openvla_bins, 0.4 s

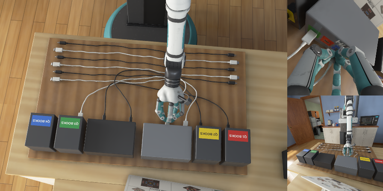R 98 95 1386, -7 91 40, -95 -18 25, 11, tips 0 -13 143, 10 -4 141, 5 8 141, -6 17 144, -14 -11 144. Base. Camera 1412, 0 -31 -95

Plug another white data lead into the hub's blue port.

128 128 128 128 128 128 26 128 124 131 134 125 132 132 133 132 125 133 132 122 125 131 128 128 128
